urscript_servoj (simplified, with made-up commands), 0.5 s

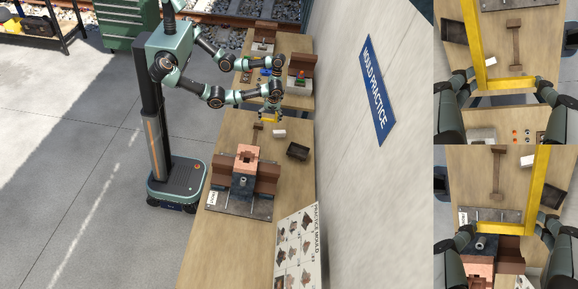R joints 53 -11 57 1 -110 2, 649 -101 322, 0 14 -99, 99 13 1, 90, tips 0 -54 146, 12 55 147, -12 52 146. L joints 53 -11 56 1 -109 1, 650 107 320, -1 -15 -99, -99 14 -1, 90, tips 0 54 146, 12 -54 147, -12 -51 147. Torso joints 861. Base. Camera 577 -1431 1469, -12 67 -73, 98 20 2
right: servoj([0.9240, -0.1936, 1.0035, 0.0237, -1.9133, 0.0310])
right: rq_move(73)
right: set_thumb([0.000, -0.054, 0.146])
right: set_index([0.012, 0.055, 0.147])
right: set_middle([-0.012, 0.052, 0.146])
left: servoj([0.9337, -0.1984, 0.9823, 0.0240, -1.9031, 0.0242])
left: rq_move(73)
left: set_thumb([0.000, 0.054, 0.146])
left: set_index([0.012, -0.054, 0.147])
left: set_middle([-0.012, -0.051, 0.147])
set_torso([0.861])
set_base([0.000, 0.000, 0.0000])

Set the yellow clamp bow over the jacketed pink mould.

right: servoj([0.9193, -0.1933, 1.0168, 0.0246, -1.9179, 0.0251])
right: rq_move(103)
right: set_thumb([0.000, -0.012, 0.138])
right: set_index([0.012, 0.022, 0.144])
right: set_middle([-0.012, 0.016, 0.142])
left: servoj([0.9338, -0.1997, 0.9890, 0.0210, -1.9084, 0.0225])
left: rq_move(103)
left: set_thumb([0.000, 0.011, 0.138])
left: set_index([0.012, -0.019, 0.144])
left: set_middle([-0.012, -0.017, 0.143])
set_base([-0.019, -0.129, -0.0025])
